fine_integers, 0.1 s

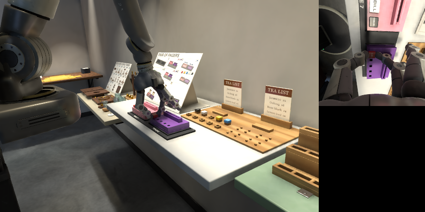R 468 -16 49, 11 -2 -99, 97 -20 12, 15, tips 0 -20 176, 30 99 175, 0 18 178, -30 102 174. Base. Camera -45 -681 327, 61 74 -29, 76 -65 -7
46846,-1596,4946,23582,19318,1125,1507,0,-2010,17582,3034,9945,17486,0,1826,17813,-3034,10192,17401,0,0,0

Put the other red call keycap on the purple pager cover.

46850,-1594,4936,23584,19315,1122,59,0,-1810,17482,3034,9923,17498,0,1526,17713,-3034,10392,17301,25,0,-1
